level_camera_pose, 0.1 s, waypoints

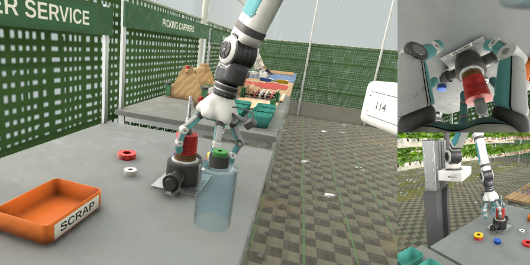R 38 259 768, -22 98 3, -97 -22 14, 123, tips 0 -70 146, 66 -22 147, 41 56 147, -41 56 146, -66 -21 147. Base. Camera 353, 2 27 96, 100 -9 0
R509565442478598503403478514123t500500500i500500500m500500500r500500500l500500500 B500500500

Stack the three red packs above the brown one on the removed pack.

R509565442479598503403479514123l499500500
